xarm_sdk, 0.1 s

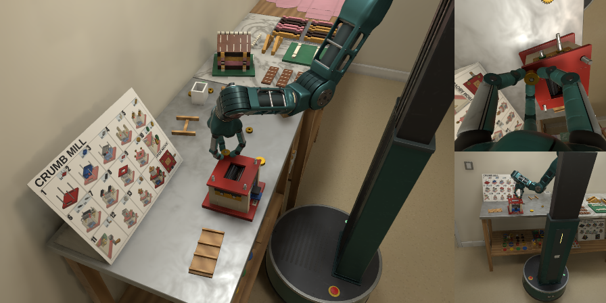R 386 285 993, 1 0 -100, -68 73 0, 22, tips 0 -18 153, 20 11 153, -16 9 152. Base. Camera 94 964 1700, 28 -67 -69, -92 -38 0
arm.set_servo_cartesian([385.6, 284.5, 993.1, -179.8, 0.3, -137.2])
arm.set_gripper_position(129)
arm.move_thumb(0.0, -17.8, 152.9)
arm.move_index(19.6, 11.3, 152.5)
arm.move_middle(-15.8, 9.1, 152.3)
base.move(0.0, 0.0, 0.0)

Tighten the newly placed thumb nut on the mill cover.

arm.set_servo_cartesian([384.0, 285.4, 993.5, -179.7, 0.2, -123.1])
arm.set_gripper_position(140)
arm.move_thumb(0.0, -19.3, 152.9)
arm.move_index(19.9, 10.9, 152.1)
arm.move_middle(-16.4, 9.4, 152.0)
base.move(0.1, 0.0, 0.0)
